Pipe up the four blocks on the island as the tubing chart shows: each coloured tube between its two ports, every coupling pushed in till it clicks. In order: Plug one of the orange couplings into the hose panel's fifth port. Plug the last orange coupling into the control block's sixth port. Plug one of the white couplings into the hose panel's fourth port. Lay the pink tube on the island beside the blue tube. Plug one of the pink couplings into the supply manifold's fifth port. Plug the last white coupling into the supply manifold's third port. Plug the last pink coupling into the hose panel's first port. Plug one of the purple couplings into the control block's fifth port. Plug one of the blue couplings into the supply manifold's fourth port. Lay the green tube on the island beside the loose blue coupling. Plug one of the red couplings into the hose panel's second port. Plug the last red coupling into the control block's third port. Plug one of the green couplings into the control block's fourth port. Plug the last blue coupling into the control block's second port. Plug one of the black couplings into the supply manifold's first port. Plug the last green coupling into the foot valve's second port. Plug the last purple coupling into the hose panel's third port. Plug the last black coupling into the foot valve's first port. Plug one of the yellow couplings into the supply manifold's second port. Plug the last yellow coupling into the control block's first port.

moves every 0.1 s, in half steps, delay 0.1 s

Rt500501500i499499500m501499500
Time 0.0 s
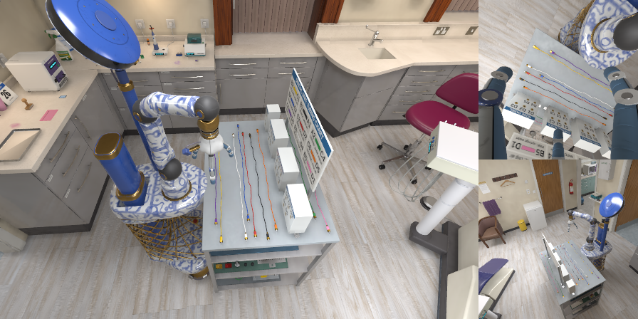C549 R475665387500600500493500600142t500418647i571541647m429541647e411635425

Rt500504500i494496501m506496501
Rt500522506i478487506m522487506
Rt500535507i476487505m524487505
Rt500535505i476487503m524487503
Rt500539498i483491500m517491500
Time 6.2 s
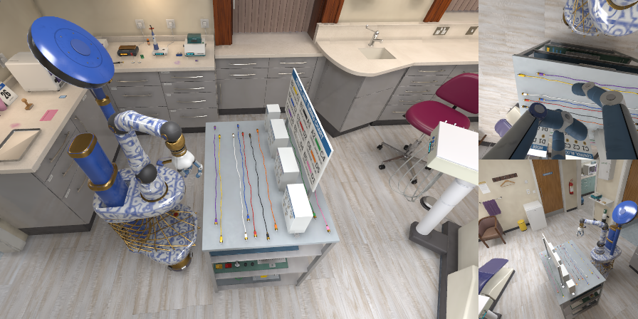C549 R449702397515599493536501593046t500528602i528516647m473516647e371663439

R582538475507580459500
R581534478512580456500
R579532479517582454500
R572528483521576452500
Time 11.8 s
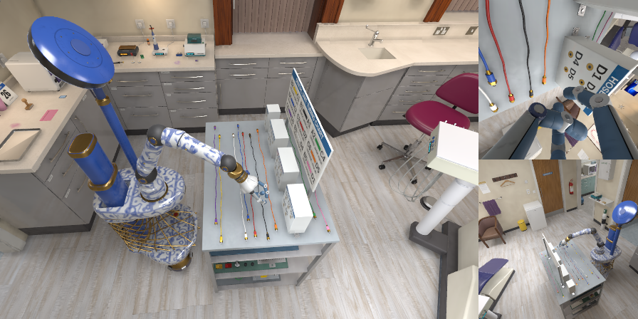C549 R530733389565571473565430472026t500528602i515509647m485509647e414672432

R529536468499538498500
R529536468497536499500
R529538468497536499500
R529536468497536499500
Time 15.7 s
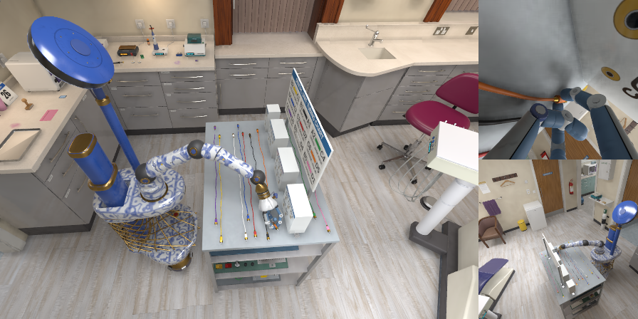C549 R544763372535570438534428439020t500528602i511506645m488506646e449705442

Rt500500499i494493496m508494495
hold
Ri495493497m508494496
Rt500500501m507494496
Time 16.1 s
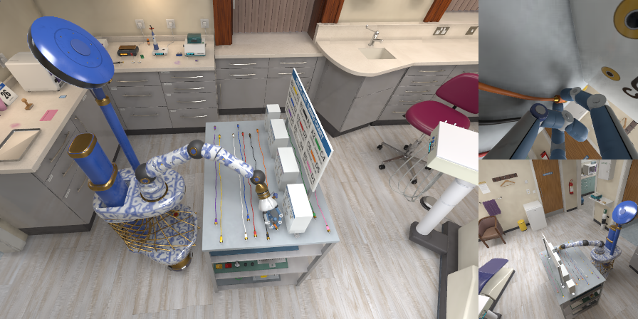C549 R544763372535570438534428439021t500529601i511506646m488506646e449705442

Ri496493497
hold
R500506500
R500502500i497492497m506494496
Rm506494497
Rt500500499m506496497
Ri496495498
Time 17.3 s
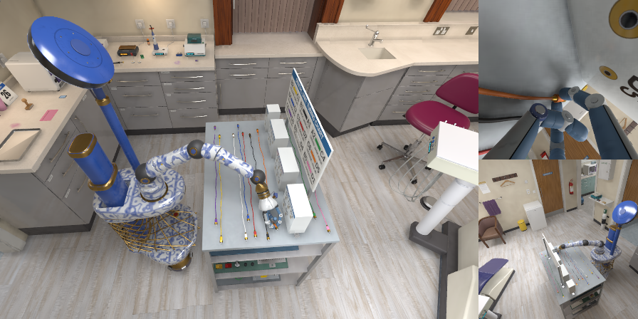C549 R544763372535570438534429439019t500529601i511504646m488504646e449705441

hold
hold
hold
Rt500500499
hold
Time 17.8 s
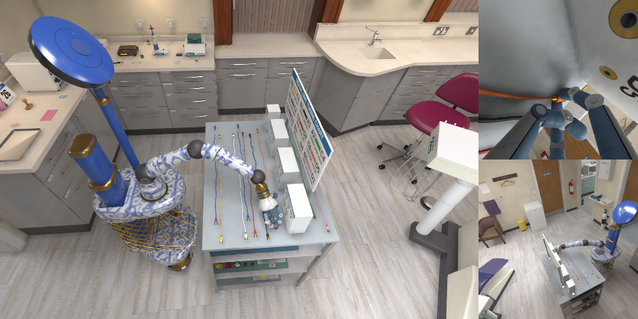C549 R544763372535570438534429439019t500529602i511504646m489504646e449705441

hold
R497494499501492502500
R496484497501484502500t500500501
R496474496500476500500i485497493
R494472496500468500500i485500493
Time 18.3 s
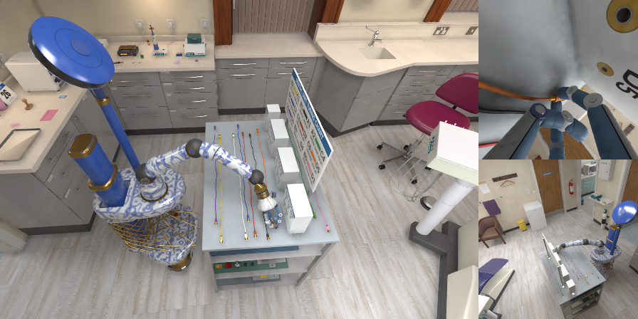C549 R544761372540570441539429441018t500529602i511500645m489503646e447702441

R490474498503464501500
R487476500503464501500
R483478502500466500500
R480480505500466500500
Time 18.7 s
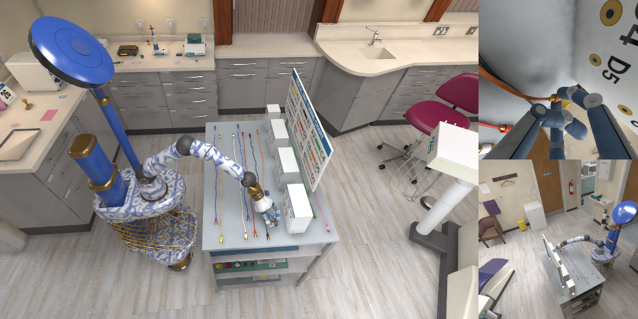C549 R542755372554570455554429455018t500528602i511500645m489503646e437689433

R481480507502464499500
R483480506503464501500
R487482509503464501500
R493482512500464500500
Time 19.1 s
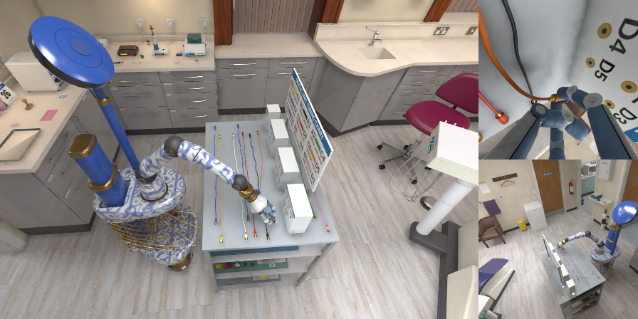C549 R539751374563571468563429468018t500529602i511500645m489503646e429683425

R497482513500464500500
R504480512503464501500
R507482510503464501500
R512486510503464501500
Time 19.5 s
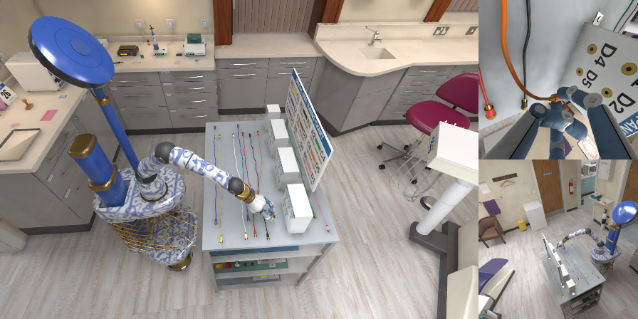C549 R539747378569571485569429486018t500529602i511500645m489503646e422681413

R517490507502466499500
R521496503502468499500
R524502499502474499500
R524508499502482499500
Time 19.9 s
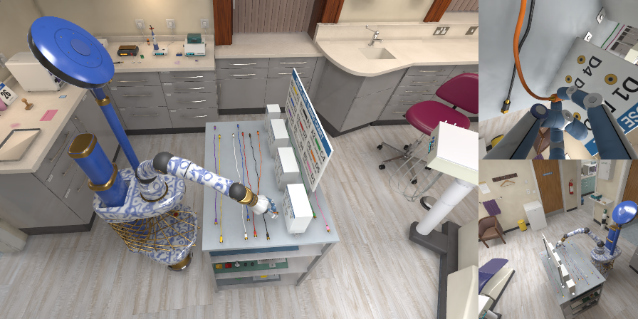C549 R544746380571571503571429503018t500529602i511500645m489503646e423687401

R516506501
R506502499
hold
hold
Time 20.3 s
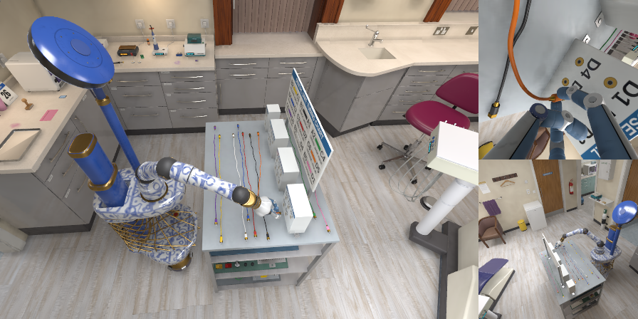C549 R546747380571571506570429506018t500529602i511500645m489503646e424690399

Ri481497489m517495489
R500500500500498500500m518494488
hold
R500500500500500500500t500500499i481499490m518496489
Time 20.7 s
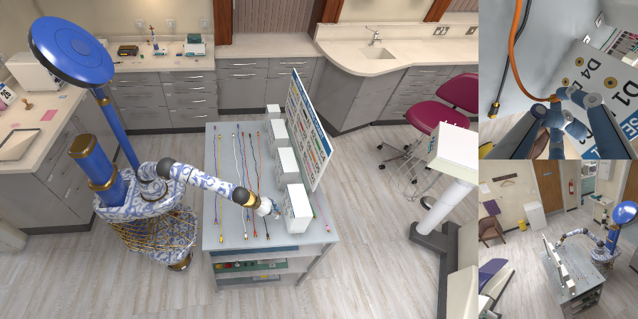C549 R546747380571571507570429506017t500528602i510498644m489501645e424690399

Ri481500491m518497490
hold
hold
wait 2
R504516507501504497500t500500501
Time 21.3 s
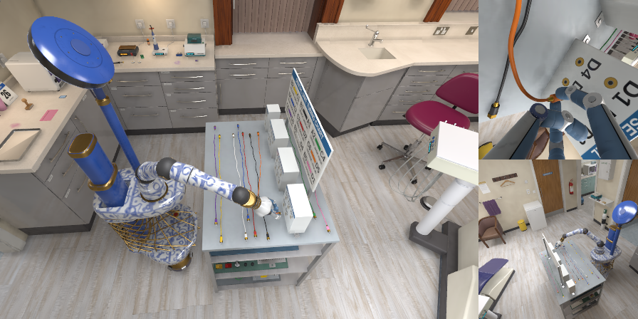C549 R546747380571570507570429506017t500529601i510498644m489501645e424690399

R507534514500508496500
R512536516500506496500
R515526513
R517514507t500500499
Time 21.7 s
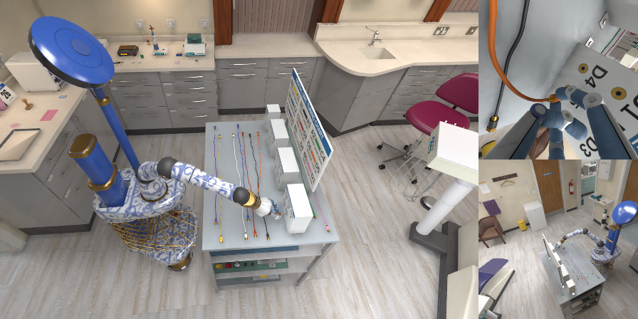C549 R548753383573569504569427503017t500528602i510498644m489501645e426691400

R517504503
R523498502
R529498504
R521500503
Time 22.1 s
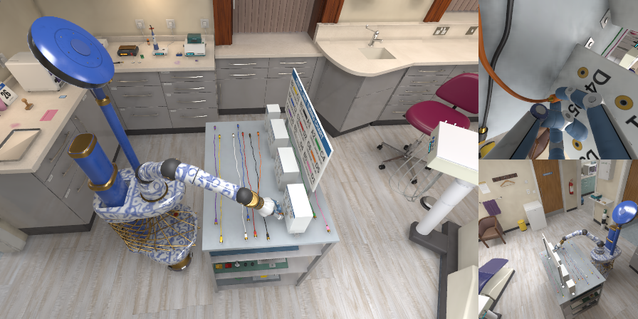C549 R551753383573569504569427503017t500529601i510498644m489501645e429693400

hold
hold
hold
R510500502500502500500
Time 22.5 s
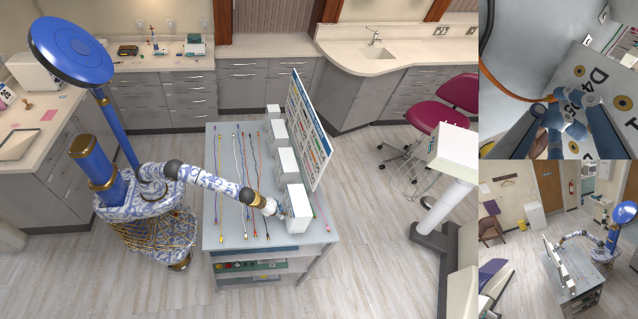C549 R553753383573569504569427503018t500529601i509495643m488498644e431695401

R513500505500504500500
R514500506
R515500504
hold
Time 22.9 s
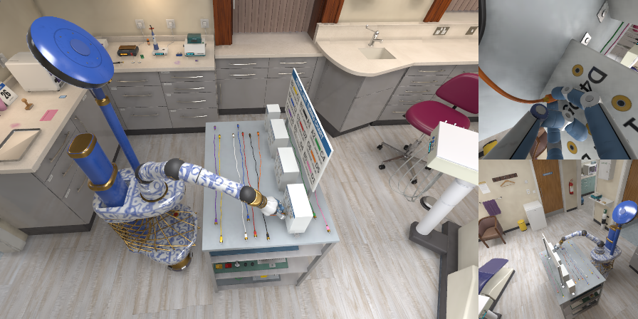C549 R554753383572569503569428502019t500529601i509492642m488496643e432695402

hold
R511504504t500500501
Ri483508494
hold
R512504505499502498500i483508495
R514504506499504498500
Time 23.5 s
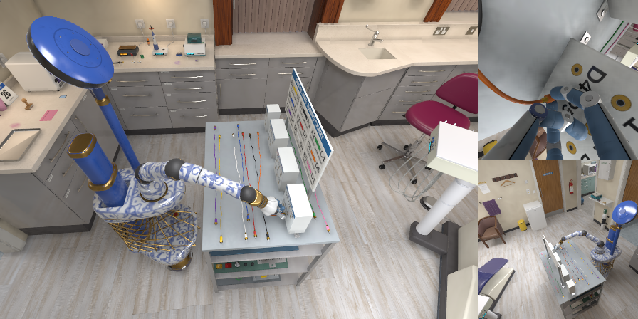C549 R555753383572569502569428502020t500529602i509491641m488495643e432695402

R516502505
R518502505502502499500
hold
hold
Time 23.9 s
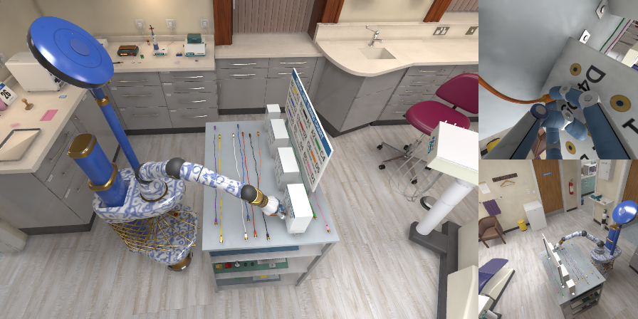C549 R555752383572569501569428500022t500529602i508489640m488494642e433695403

hold
R510504506499504498500
R506504508499506498500
R512502507
R519502506
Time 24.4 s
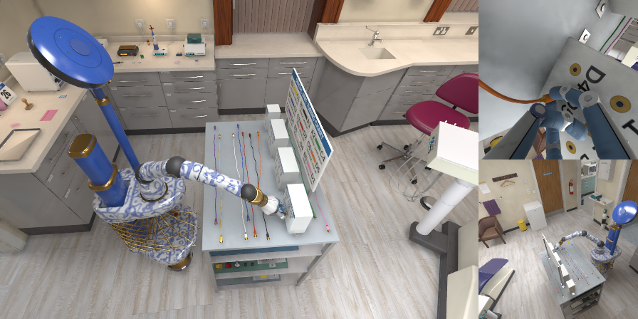C549 R555753384572569499569428499021t500529602i508490641m488494643e433694405

R521502505
hold
R513504505501500497500
hold
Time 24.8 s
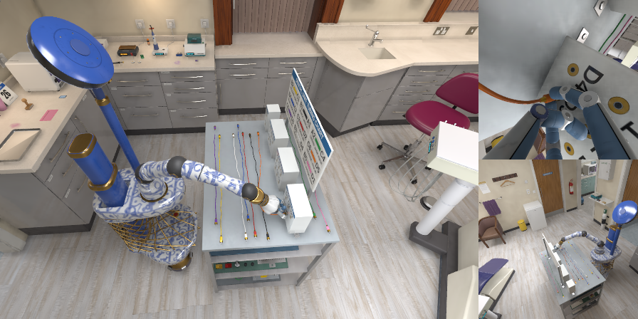C549 R556752384572569498569428498021t500528602i508490641m487494643e434695405

hold
R501504502
R489504501
R479504499
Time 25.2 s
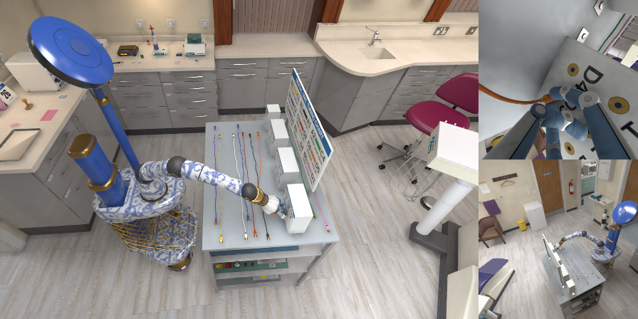C549 R556753384573569498569427498020t500529602i508491641m487495643e433694405

R475502499
R481500498
Ri484498491m519493488
R498506501501500502500i487498492m514494491
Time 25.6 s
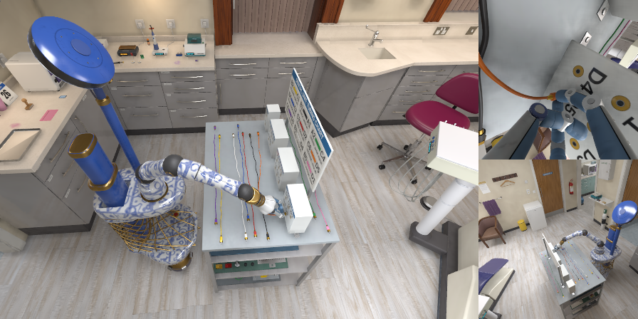C549 R552753384573568498568427498011t500529602i504501643m494504644e429691404

Rt500500499
hold
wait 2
R500500500500500500500
Rt500500501
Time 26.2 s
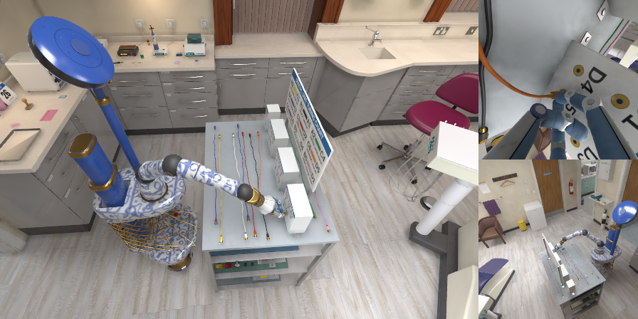C549 R552753384573568498568427498011t500529601i504501643m494503644e429691404

hold
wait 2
Ri498502501m506499498
Rt500500499i511508504m491506503
hold
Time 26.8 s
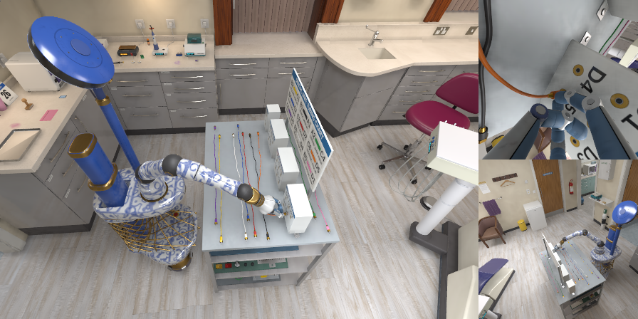C549 R552752384573568498568427498011t500528602i504500643m493503644e429691404

hold
hold
Rm499500500
Rt500500501
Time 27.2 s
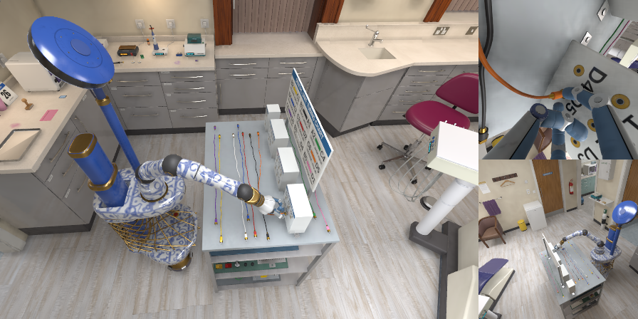C549 R552753384573568498568427498026t500529601i515508647m485509646e429691404

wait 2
R483480502
R464460509500498500500
R442460531500490500500
R432478556501480502500
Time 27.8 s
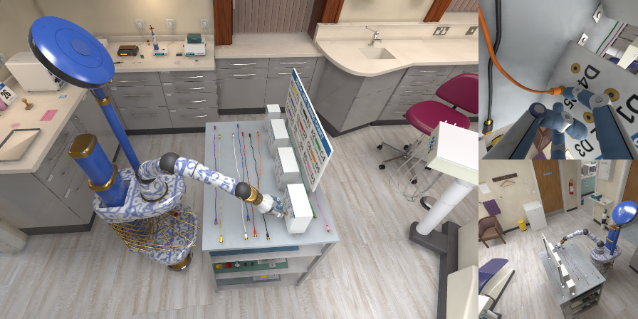C549 R548749385573568499568426498026t500529602i515508647m485508646e425687405

R430486575501472502500
R435490585501470502500
R449494596501468502500
R463496605501468502500
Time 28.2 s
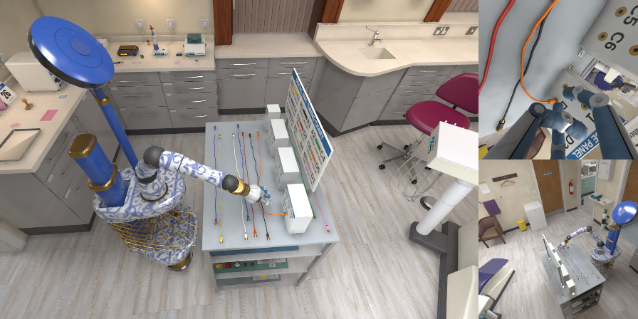C549 R534745399572568511567427510026t500529602i515508647m485508646e412678405

R476498610501468502500
R485498610501466502500
R490498612501466502500
R493500613501468502500
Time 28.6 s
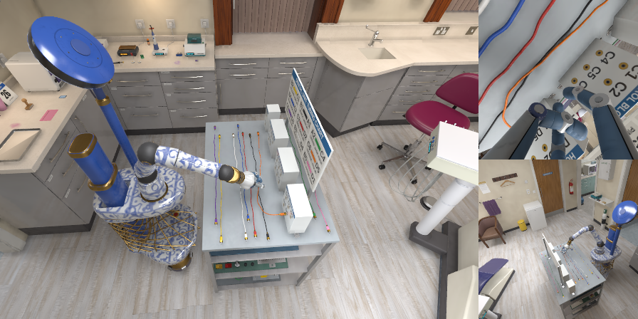C549 R527745426567569529563428528026t500529602i515508647m485508646e408675407

R495500612501468502500
R495500612501468502500
R495500612500468500500
R495500612500468500500
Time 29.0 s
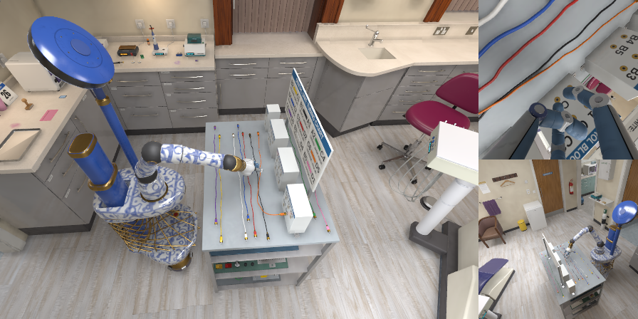C549 R525745450557570543556428542026t500529602i515508647m485508646e413677410

R496498609500470500500
R497500611501470502500
R497500611500470500500
R495500612500468500500
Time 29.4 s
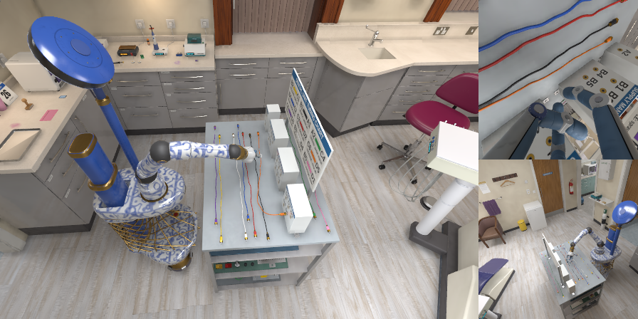C549 R523745471548570553547429552026t500529602i515508647m485508646e419679413

R495500612500468500500
R498500610500470500500
R502504613500470500500
R506506611500470500500
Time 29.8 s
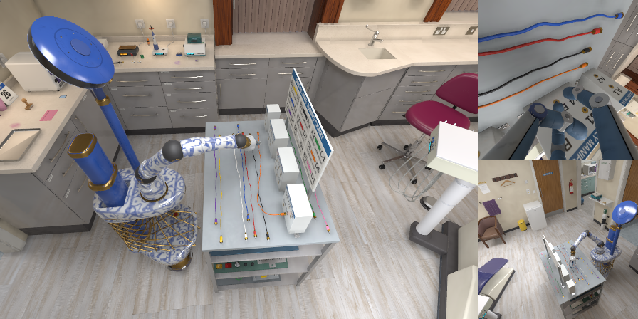C549 R522745495534571562534429562026t500529602i515508647m485508646e430685420

R515512608500470500500
R526518607500472500500
R537528602502476499500
R538536591501484497500
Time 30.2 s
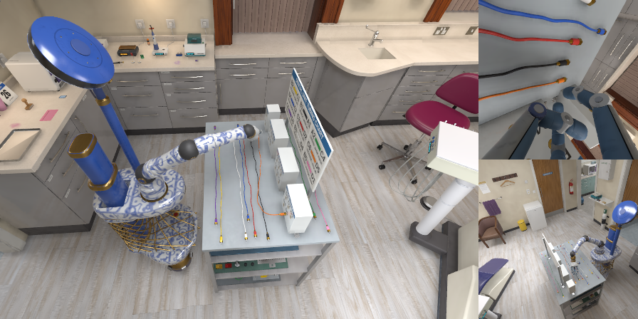C549 R524747519518571568520430569026t500529602i515508647m485508646e444697433

R528542562501492497500
R517542534
R508526512
R504510503
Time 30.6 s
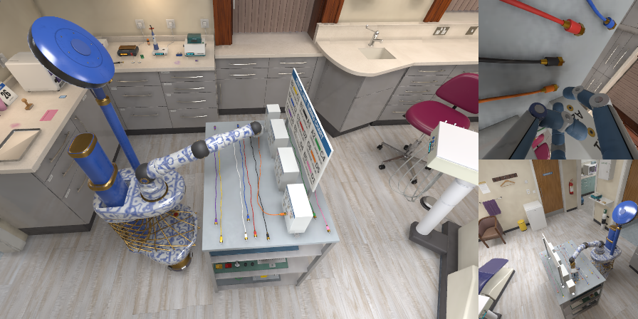C549 R530756533513571569513430570026t500529602i515508647m485508646e452713448

hold
hold
hold
hold
hold
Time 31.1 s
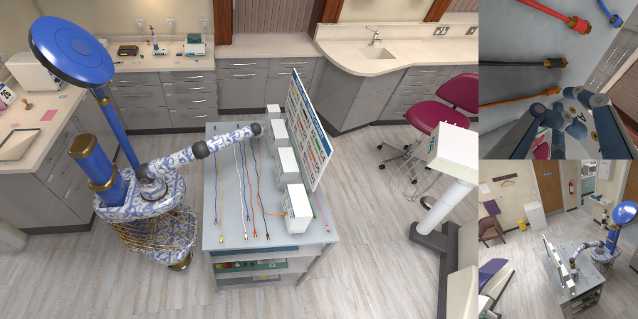C549 R530757533514571569513429569026t500529602i515508647m485508646e452713448

R499498498
hold
R500498500
hold
hold
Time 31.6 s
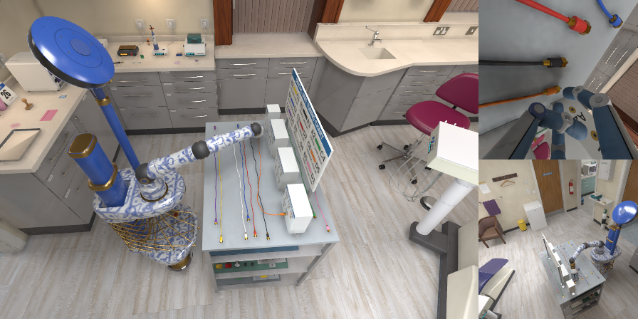C549 R530757533514571569513429569026t500529602i515508647m485508646e452713448

R503514501500504500500
R504530503500508500500
R503534501500508500500
R502528499
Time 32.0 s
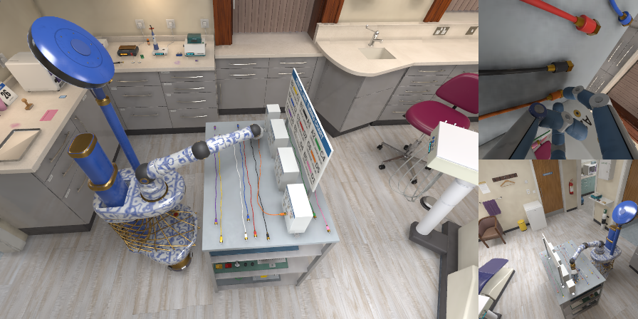C549 R531761534516571569516429569026t500529602i515508647m485508646e452713447

R500516500
R500506500
hold
Ri501496500m500498501
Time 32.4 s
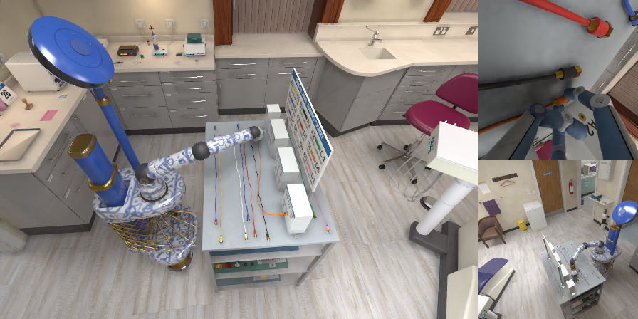C549 R531763533517571569517429569027t500529602i515510647m485510646e452713446

Ri493492500m508494501
Ri484487491m516489492
Rm515490492
Ri488490491m511491492
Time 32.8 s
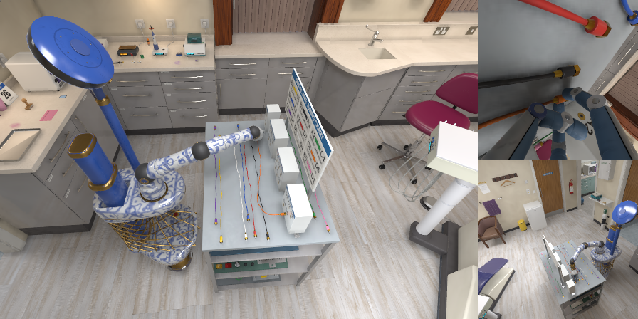C549 R531763534517570569516429568021t500529602i512507647m489506646e452713446

Ri489492493m509493494
hold
Ri490493494
Rm509493495
Ri491493494
Rm508493495
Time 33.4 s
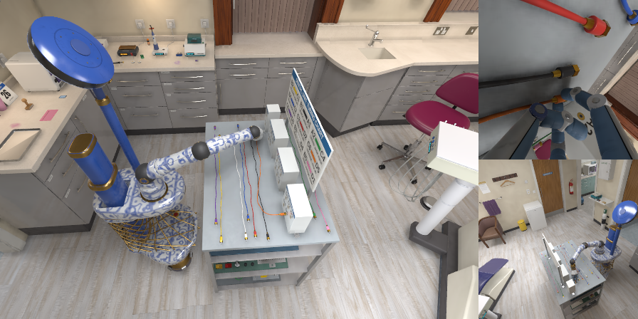C549 R531763534517570569516429568020t500529603i512506646m489506646e452713446

Rt500500499i491492495
Rm507492495
Ri492492495
hold
R499506498
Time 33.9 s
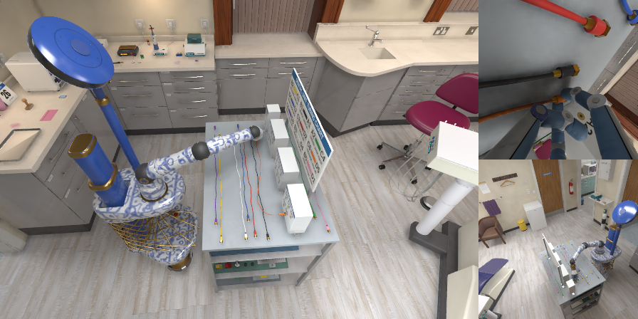C549 R531763534517570569516429568020t500529601i512506646m489505646e452713446

R499504498t500500501i493493496m506492496
Rm506493496
hold
Ri494495496
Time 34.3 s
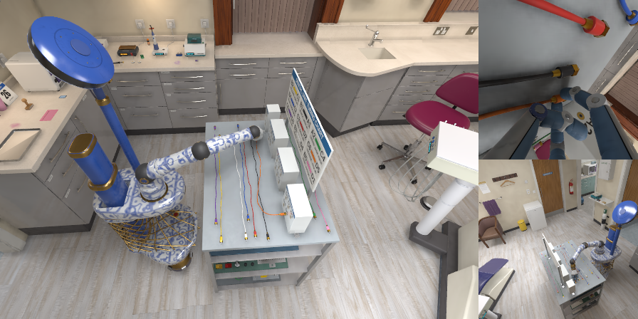C549 R531762534517570569516429568020t500529602i512505646m489504646e452713446

hold
Rt500500499i490495497m511496496
Rt500499498i484493492m516494493
hold
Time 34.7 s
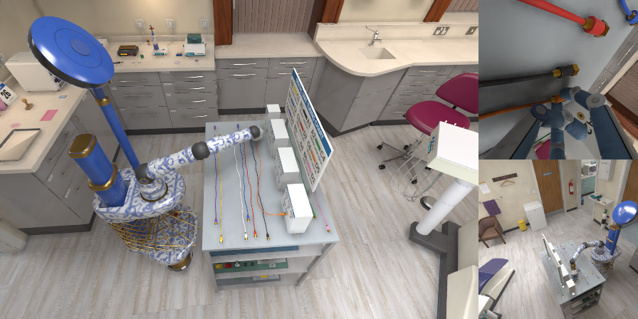C549 R531762533517570569516429568020t500529602i512505647m489504646e452713446

hold
Rt500500501
Ri483493491
Rt500501502
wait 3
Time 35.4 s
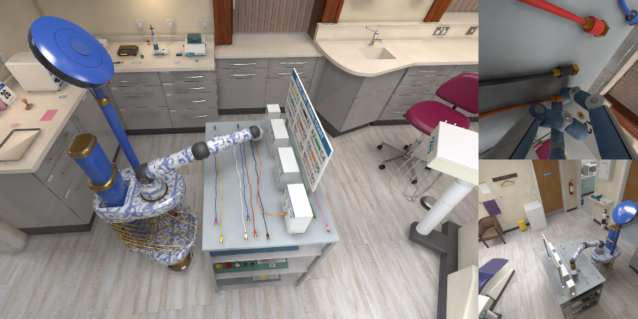C549 R531762533517570569516429568019t500528603i512505647m490504646e452713446

hold
R499482498t500500498
R496458491498502501500t500499499
R480446468500512500500i483496492m515498493
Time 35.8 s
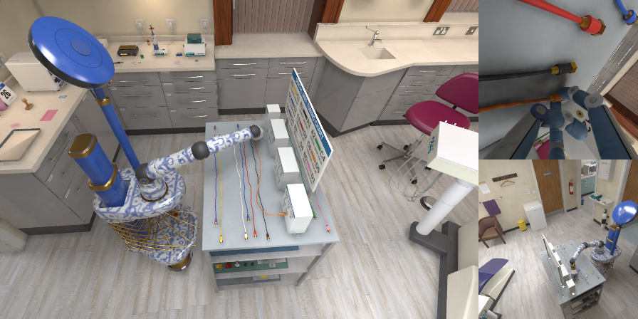C549 R531760533517571569517429569018t500529602i512502646m490500646e452712446

R465450439500524500500t500500501i483498492m515500494
R459456417500532500500
R462466409499534503500
R470476403499532503500
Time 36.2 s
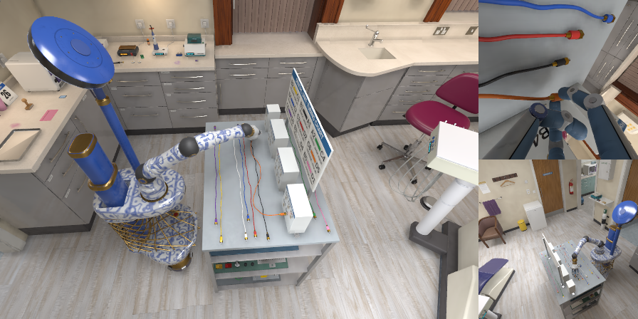C549 R525750519530570564529429564018t500528602i511502646m489500646e441695435

R479484399499534503500
R487490397500534500500
R496494397500534500500
R502496394499534503500
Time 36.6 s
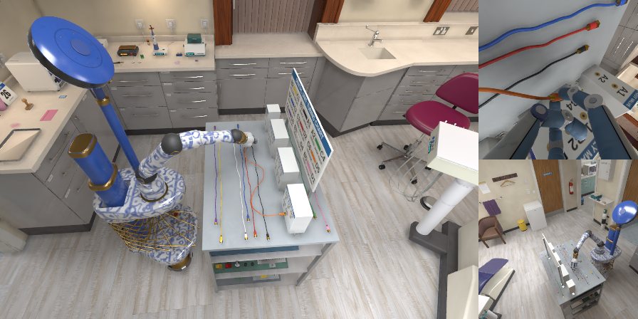C549 R522747495547570554546429553018t500528602i511503647m489500646e423679425

R502498396499534503500
R503498398498534501500
R505500397498534501500
R506500399498536501500
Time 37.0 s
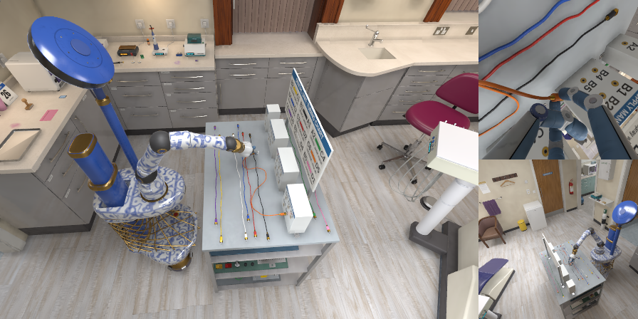C549 R523747475557571542557429542018t500529602i511503647m489500646e416675423

R507500396498536501500
R510496399500536500500
R517496398500536500500
R527496400498536501500
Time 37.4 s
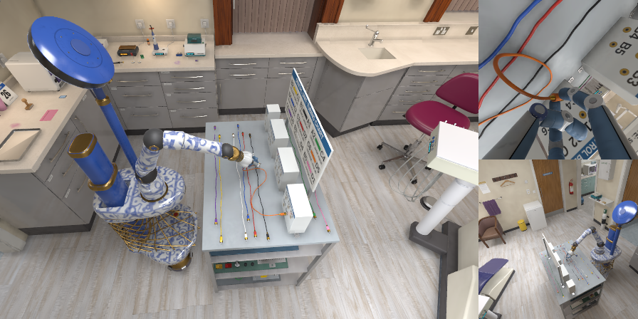C549 R525746452566571526566429525018t500528602i510503647m489500646e410672424

R535494405498534501500
R544494414497530499500
R551496423497526499500
R552502452
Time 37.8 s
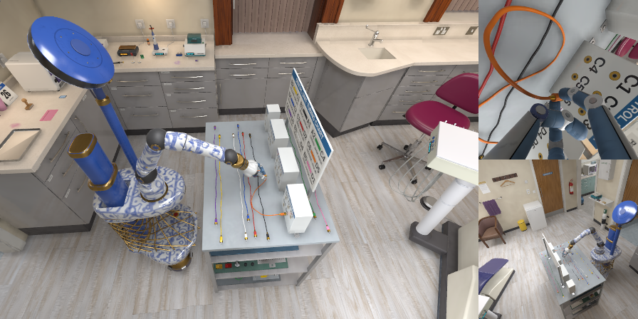C549 R534745432570571510570430509018t500529602i510503647m489500646e413673425

R548508479
R530508494500502500500
hold
hold
